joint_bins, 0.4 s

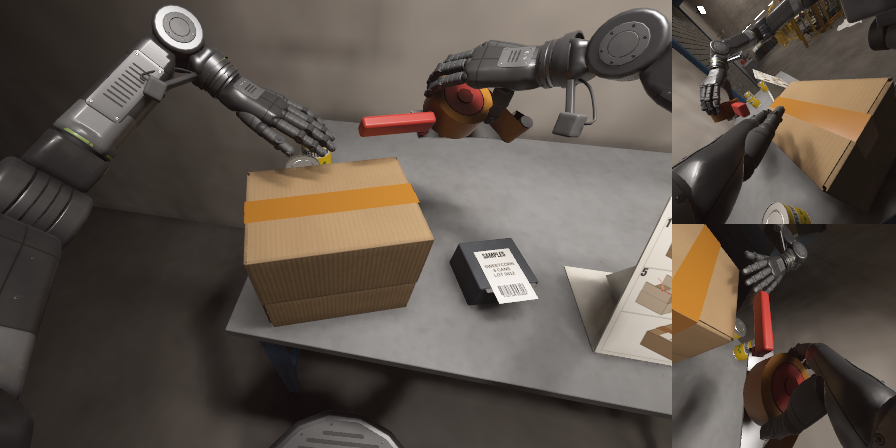R joints 97 49 -84 86 110 -40 -52, 624 -168 318, 53 14 -83, 23 93 30, 96, tips 15 -9 123, 22 108 121, 5 108 125, -14 103 121, -37 93 108. L joints 80 34 -56 65 114 -93 -68, 534 154 251, -3 -17 -98, 20 96 -17, 29, tips 56 -104 74, 27 -144 97, 4 -153 102, -18 -146 97, -40 -123 85. Torso joints 272. Base. Head 5 47. Camera 101 6 598, 64 6 -77, 9 -100 -1

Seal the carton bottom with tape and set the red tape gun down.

120 99 107 65 116 105 153 230 128 128 128 128 128 128 128 128 128 128 128 128 128 128 128 128 128 128 128 128 128 128 77 128 128 128 128 128 128 128 128 128 128 128 128 128 128 128 129 128 128 128 128 128
